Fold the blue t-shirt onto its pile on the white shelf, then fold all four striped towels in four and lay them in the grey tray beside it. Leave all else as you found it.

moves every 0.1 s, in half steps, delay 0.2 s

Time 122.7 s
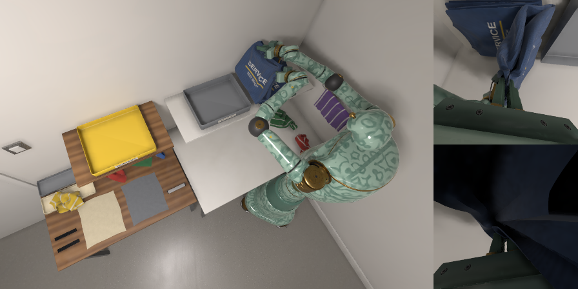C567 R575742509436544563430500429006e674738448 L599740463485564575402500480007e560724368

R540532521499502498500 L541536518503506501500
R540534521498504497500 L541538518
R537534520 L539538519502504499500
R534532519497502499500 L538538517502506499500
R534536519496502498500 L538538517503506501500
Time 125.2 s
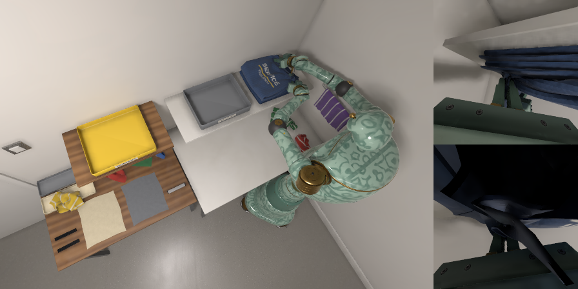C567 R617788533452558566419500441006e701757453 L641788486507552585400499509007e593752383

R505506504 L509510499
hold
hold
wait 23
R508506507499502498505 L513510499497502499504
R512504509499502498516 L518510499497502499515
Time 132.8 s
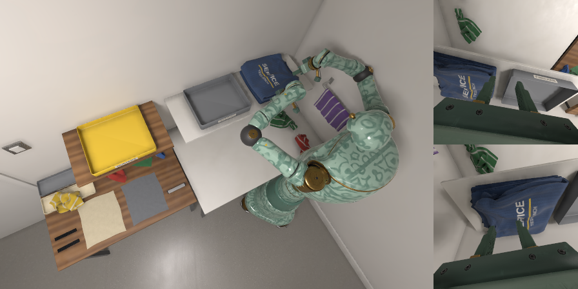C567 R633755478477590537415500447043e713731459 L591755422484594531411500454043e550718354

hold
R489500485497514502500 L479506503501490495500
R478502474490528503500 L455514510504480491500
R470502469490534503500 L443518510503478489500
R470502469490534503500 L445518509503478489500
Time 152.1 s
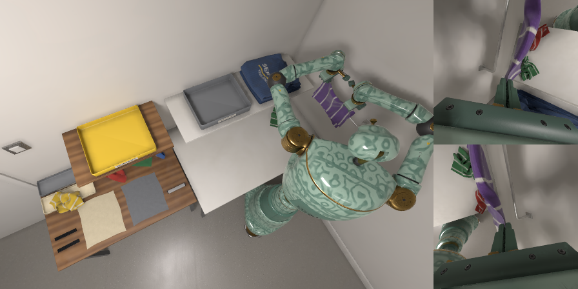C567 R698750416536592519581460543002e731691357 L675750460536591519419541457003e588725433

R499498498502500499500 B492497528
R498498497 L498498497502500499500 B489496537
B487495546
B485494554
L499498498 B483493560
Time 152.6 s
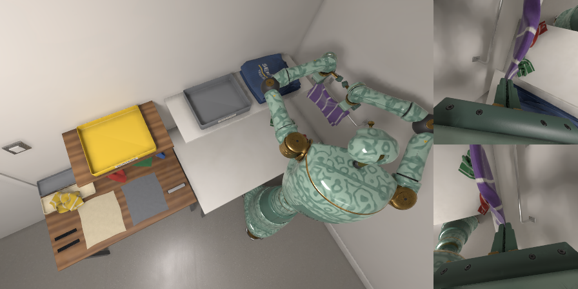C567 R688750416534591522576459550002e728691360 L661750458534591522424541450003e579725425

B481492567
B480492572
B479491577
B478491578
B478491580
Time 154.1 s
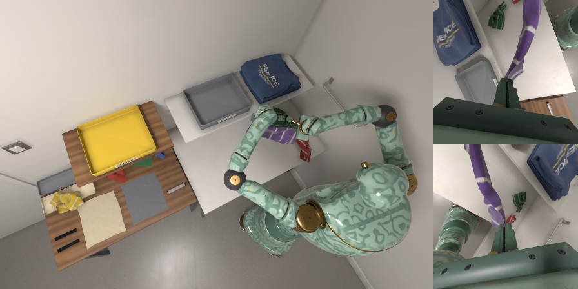C567 R615750379508591540517459590002e682691369 L565750389508591540483541411003e532725308

B493497525
B496498515
B498500506
hold
hold
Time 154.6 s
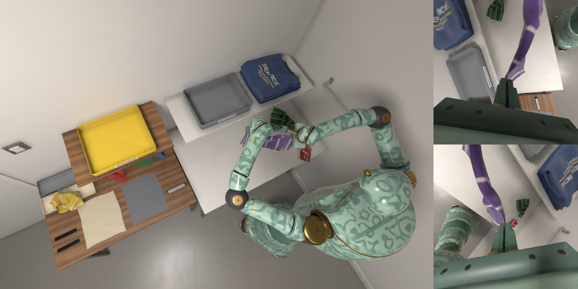C567 R608750371504591541508459591002e676691367 L558750376504591541492541409003e533725289

hold
hold
hold
hold
R500500500 L500500500
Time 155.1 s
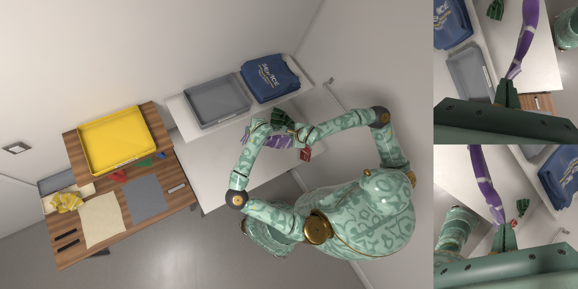C567 R608750371504591541508459591002e675691367 L558750376504591541492541409003e533725288

R500506500e501502497 L500506500e500508500
R502514499e500508496 L502514499e498518501
R502522499e500516496 L502524499e498528501
R500532500e500524496 L500532500e498536501
R500540500e499532498 L500540500e497544502
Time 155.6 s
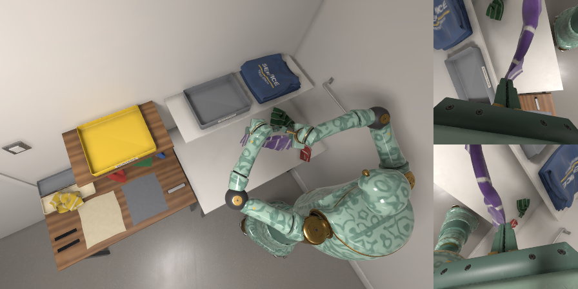C567 R608752371504591541508459591002e675692367 L558752376504591541492541409003e533727289

R500548500e498538501 L500548500e497548502
R500554500e497542502 L500554500e496552500
R502552499e497542502 L500552500e497552502
R501544497e498538501 L500544500e497546502
R502540499e498536501 L502540499e497542502
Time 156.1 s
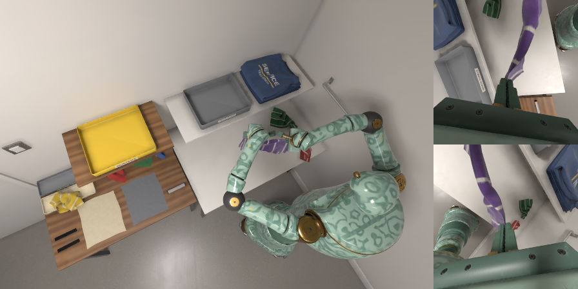C567 R608765372504591541508459591002e675701367 L558765376504591541492541409003e532739289

R502540499e498538504 L502540499e497544502
R500538500e498536504 L500540500e498542504
R500536500e498534501 L500538500e497538502
R502540499e498536504 L502540499e495540503
R502540499e498536504 L502540499e496542505
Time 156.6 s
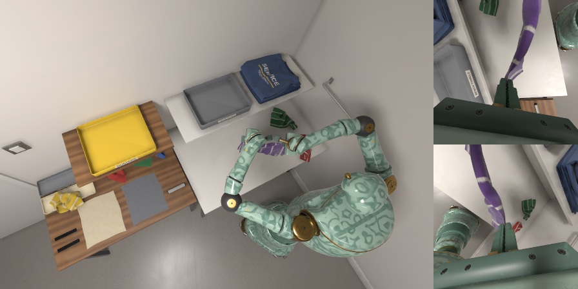C567 R608776372504591541508459591002e674712367 L558777376504591541492541409003e531751290

R500538500e498534504 L500536500e496540505
R500538500e498534504 L500536500e495538503
R500536500e498534504 L499536498e495538503
R502536499499500498500e498534504 L501536497e495540503
R502540499e498536504 L502540499e496542505
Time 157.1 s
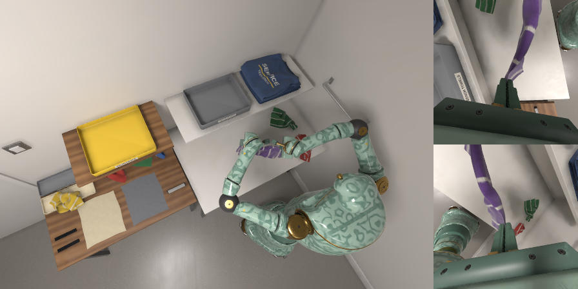C567 R608787372504591541508459591002e674721368 L558788376504591541492541409003e530762290

R502540499e498536504 L500540500e494542506
R500544500e497538506 L502544499e494544506
R500538500e499534505 L502538499e494540506
R501538497e499534505 L502540499e494540506
R501540497e499534505 L502540499e493542504
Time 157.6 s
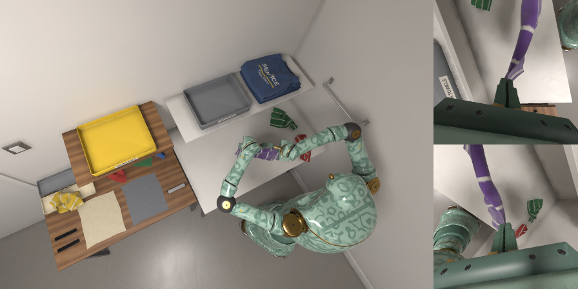C567 R608799372504591540508459591002e673731370 L558799376504591541492541409003e528773291

R500538500e499534505 L500538500e493540504
R502540499e499534505 L499540498e493542504
R502540499e499534505 L501540497e491542505
R502536499e498532504 L502534499e492540507
R501526497e501528502 L502526499e493536508
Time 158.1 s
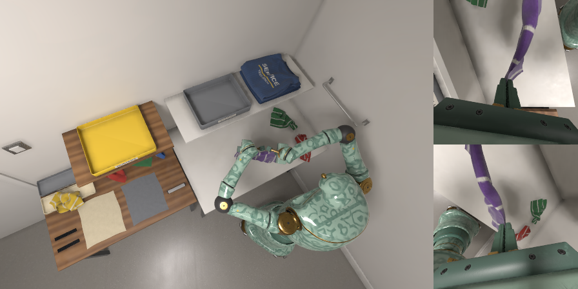C567 R608810372504591540508459591002e672740371 L558810376504591541492541409003e526785292

R501516497e502516499 L501518497e496524505
R502508499501500502500 L501508497
L502500496
R502502496
hold
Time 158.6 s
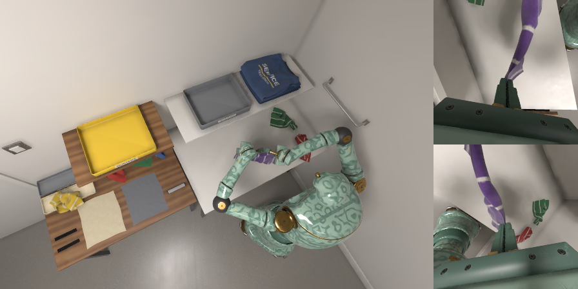C567 R608815372503591541508459591002e672746371 L558815376504591541492541409003e525792293

R500502500
hold
hold
hold
hold
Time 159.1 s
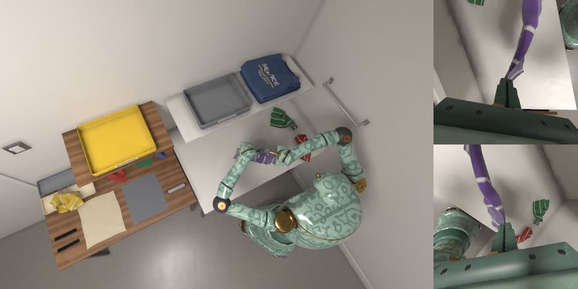C567 R608815371503591541508459591002e672746371 L558815376504591541492541409003e525792293

hold
hold
R504502502 L502502503
R513522518500502500500 L512522525500502500500
R524544537497506499500 L524544546498506501500
R527554547497508499500 L532554558498508501500
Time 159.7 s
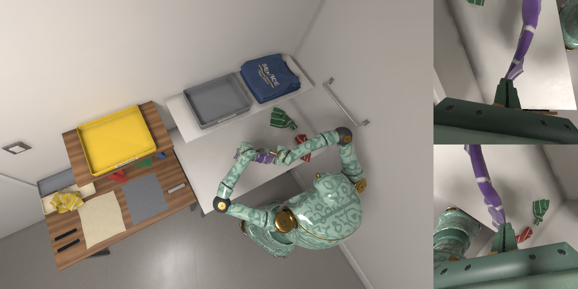C567 R608815372503591541508459591002e672746372 L558815376504591541492541409003e525792293

R526552545498506501500 L529552557498506501500
R525548539498506501500 L526548552498506501500
R524546537497506499500 L524544549500506500500
R521544536497506499500 L522544550500506500500
R521544536498506501500 L521544548498506501500
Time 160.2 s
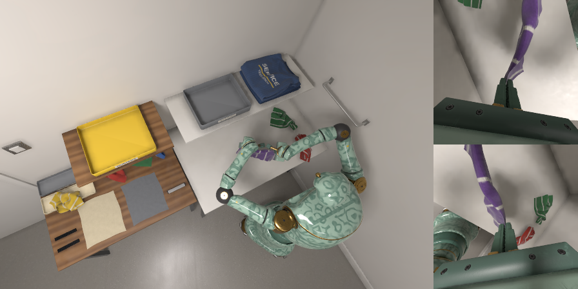C567 R615828382506592539514461591002e677753381 L565828390506592538486539409003e530799307

R517544534498506501500 L519542544498506501500
R516542532500506500500 L518540543500506500500
R513538530500506500500 L515540542500506500500
R513536530498506501500 L515538542498506501500
R511536531496506500500 L515536545498506501500
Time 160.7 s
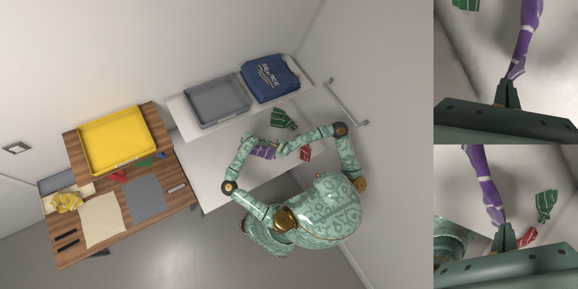C567 R620841392508593537519462591002e680761388 L570841403508593536481537409003e537806318

R511536531498506501500 L515534545498506501500
R509534527498506501500 L512532540
R508530521498506501500 L510530533500504500500
R505528516498506501500 L507528524500506500500
R503530510498506501500 L505528516498506501500
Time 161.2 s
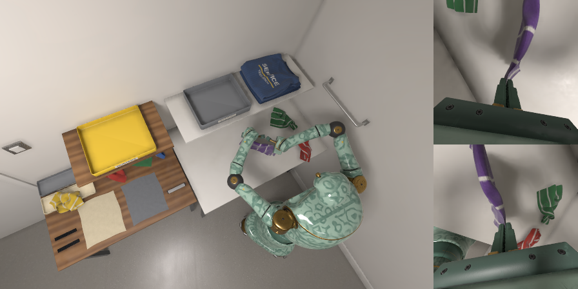C567 R623851401510594534524465590002e682768392 L574851414509594534476535410003e547811327

R500526504 L501526506
R501526497 L501524497
R499524491 L498524492
R498524489 L497524490503500501500
R496524486503500501500 L496524486504500500500
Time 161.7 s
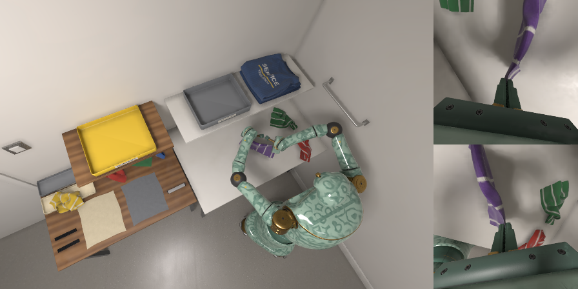C567 R623859403511594533528466590002e681774394 L575859418510594532472534410003e551814330

R494526482506500499500 L496526481506500499500
R492526470508500498500 L493526472506500499500
R489528462508500498500 L489528462506502499500
R486528457506500499500 L488528456507502496500
R486528452506500499500 L486528452507500496500
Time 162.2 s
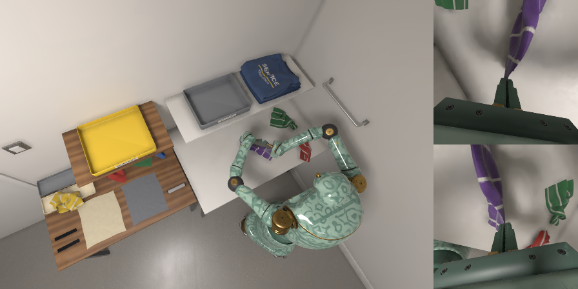C567 R622866399512593536527462588002e676777393 L574866414511593536473538411003e547820324

R487528450506500499500 L485528451506500499500
R487530450507500496500 L486530448506500499500
R486530452507500496500e455530475 L488530451508500498500
R485530455506500499500e468542484 L488530456507500496500
R487534459506500499500e470550485 L487534459505500497500
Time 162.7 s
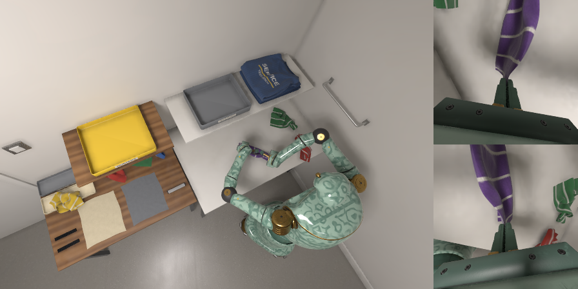C567 R618874386514590542527456586002e663781386 L570874401513590542473544414003e538826309

R488536460506500499500e476554486 L488536460506500499500
R489540458506500499500e478564485 L489540458506500499500
R488542456506500499500e477572481 L489542458505500497500
R486542457506500499500e483574480 L487542459505500497500
R487544459506500499500e486576476 L487542459506500499500
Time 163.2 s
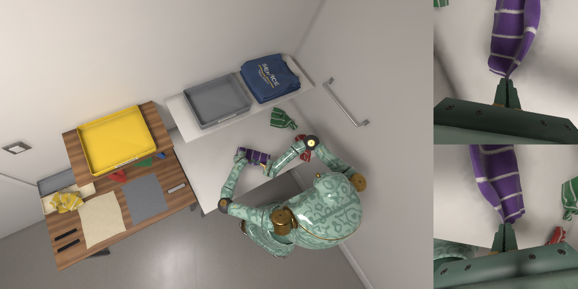C567 R615884375516587547526450583002e656795382 L566884390514587548474550417003e534831295

R488542460506498499500e487572473 L488542460506500499500
R488538463506498499500e487564470 L490540464505500497500
R491534468506500499500e492556470 L491534468505500497500
R494528474505500501500e493548472 L492528475506500499500
R495520480505500501500e496538477 L495520480506500499500
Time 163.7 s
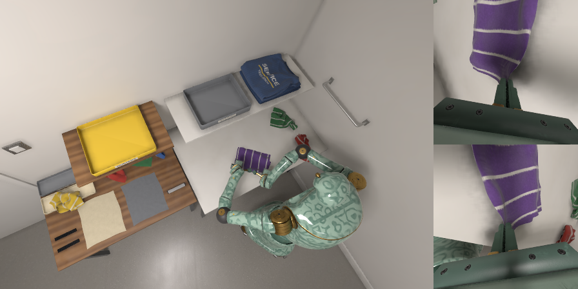C567 R611895364517584552524445580002e651814375 L563895379516584552475554420003e532835282

R496512486506500499507e496528481 L497512488506500499507
Re500520488 L498504492
R501500497502500499509 L500498496502500499508
R502496499500500500500e505512501 L502496499
R501496497500500500508e509514504 L502496499500500500508
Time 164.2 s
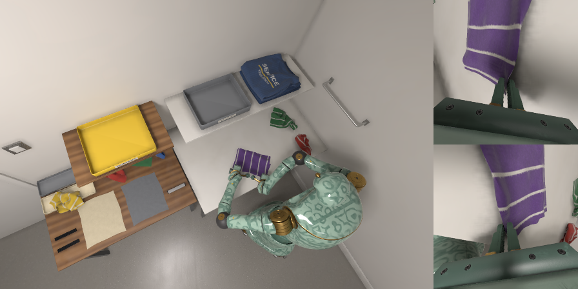C567 R610900359518581556524441577008e650823369 L561900374517581556476559423009e532835276

R500494500e506510503 L499492498
R498494497498500501504e506508503 L498490497498500501504
R498490497494498501500e511502510 L500488496494498501500
R498488497490496503503 L498488492490496503503
R499484494489496504500 L497484490489496504500
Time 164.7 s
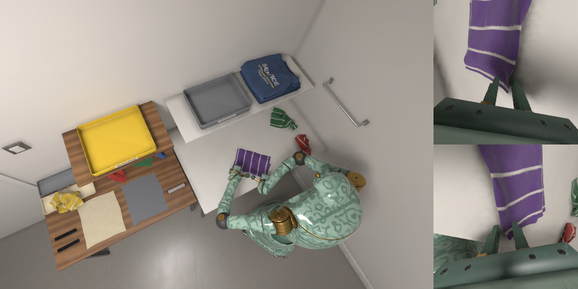C567 R610899359518581556524441577027e652826370 L561899374517581556476559423028e532835276

R499478491488494503503 L496480486488496503503
R498474492488494503500 L495476484488496503500
R497472490488496503503 L496472481486496504503
R498468489488496503500 L495468480486496504500
R497464488488496503504 L495464480488496503504
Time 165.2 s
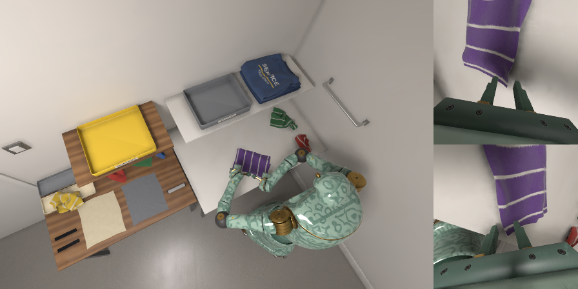C567 R609894357513587547522451584033e655824374 L560894371513587548478550416034e530831277

R497462488489496504500 L494462478488494503500
R498464489489496504500 L496464477489496504500
R499476494 L498476485492498502500
R499492498497500499500
hold
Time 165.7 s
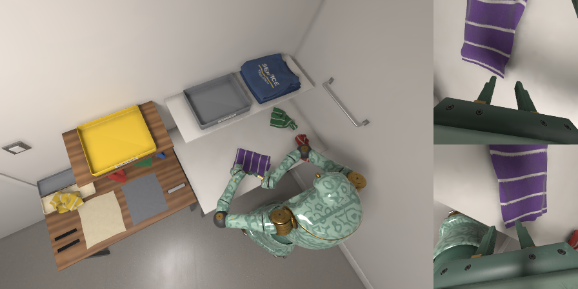C567 R608885354508592538520461590040e657818379 L559885365508592538480539410041e527825277

hold
hold
hold
R508510509492500502500 L504510514492500502500
R514520520482502506497 L509522527482502506497
R515526526478502506500e557544527 L512526532478502506500
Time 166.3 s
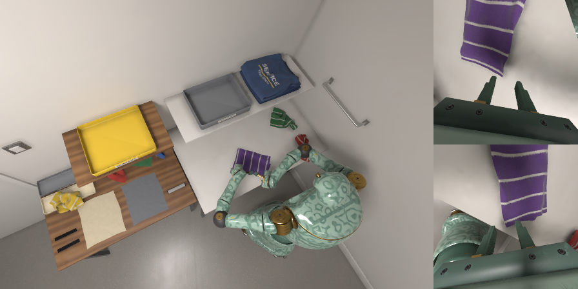C567 R608884354509593536520463591040e657818379 L559884365508593537480537409041e527825277

R513526522478502506500 L509524527478502506500
R511524515478502506500 L508524521478502506500
R509524511478502506500 L506524518478502506500
R507524508480502505500 L504524511480502505500
R505524504481502504500 L502524503482502506500
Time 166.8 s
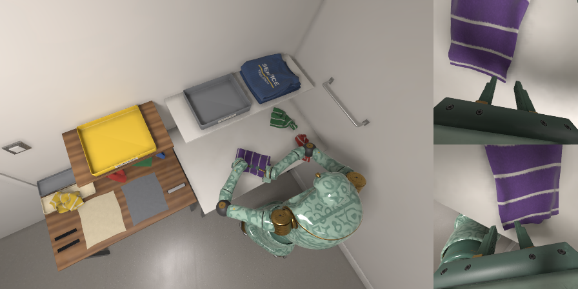C567 R611890359504598518523481596037e671828385 L561890372504598518477519404038e532829294

R502526499488502503500 L500524500489502504500
R501528497 L500528500
R500530500 L502530499
R500528500 L501528497500500500500
R501522497 L500520500
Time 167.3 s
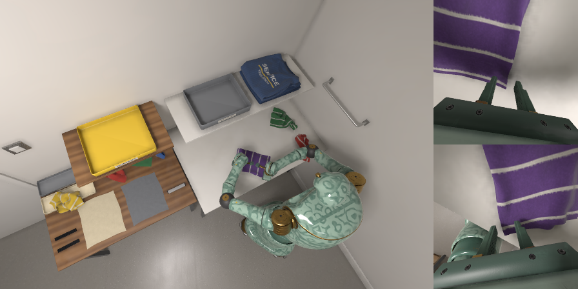C567 R612898360502600504525495597037e677834385 L562898374501600505475505403038e537831303

R502514499 L500514500
R500506500 L500506500
R500502500500500500495 L500502500500500500495
R501502502 L501502502
R501502506502500499495 L502502503502500499495
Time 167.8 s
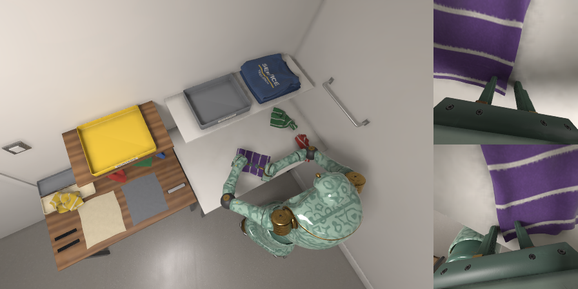C567 R612903360502600505525495597037e678837384 L562903373501600505475505403038e538833303

R501502506 L501502506
R501502506503500501495 L501502506502500499495
R502502508503500501500 L502502508503500501500
R504502507503500498495 L503502505504500500495
R502502508503500498500 L503502505
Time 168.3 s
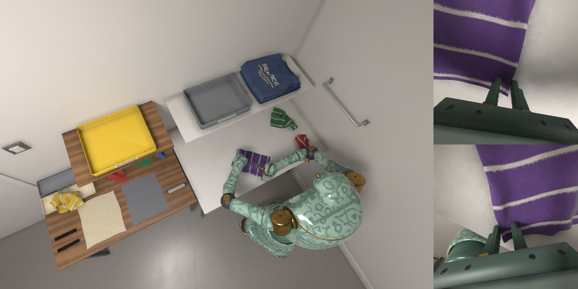C567 R612903361502600506525494597023e678837384 L562903375501600506475506403022e538833303

R502502508504500500495 L501502506503500498495
hold
R503502505502500499495 L502502503502500499496
hold
R501504502500500500497
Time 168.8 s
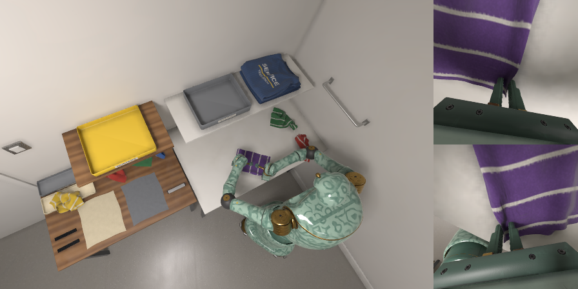C567 R613902363502600509525491597014e678836384 L562902376502600509475509404013e538834303

R501502502 L500502500500500500497
hold
R502504503500500500497 L501502502500500500497
hold
hold
